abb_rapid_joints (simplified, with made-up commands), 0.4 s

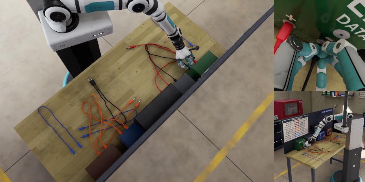R joints -76 84 65 90 -39 64, 378 645 53, 70 24 -67, 12 -97 -23, 7, tips 0 -10 141, 5 -2 138, 6 8 141, -4 14 143, -12 -9 143. Torso joints 932. Base. Camera 783 58 1351, -27 15 -95, 37 93 4
MoveAbsJ [-76.2,83.9,64.8,89.8,-38.6,64.1], v10, fine, tool0;
g_MoveTo 7.1;
Set_thumb [0.0,-10.2,140.6];
Set_index [4.8,-1.6,137.8];
Set_middle [5.8,8.4,140.6];
Set_ring [-3.7,13.7,142.9];
Set_little [-11.9,-9.1,143.1];
Set_torso [931.9];
Set_base [0.0,0.0,0.0];

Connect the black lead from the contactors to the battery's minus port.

MoveAbsJ [-75.2,85.1,62.2,90.2,-38.2,62.3], v30, fine, tool0;
g_MoveTo 12.0;
Set_thumb [0.0,6.7,127.7];
Set_index [-16.1,5.4,119.9];
Set_middle [-10.1,-13.6,117.7];
Set_ring [11.1,-15.2,115.9];
Set_little [17.0,6.9,116.1];
Set_base [0.1,0.1,0.0];
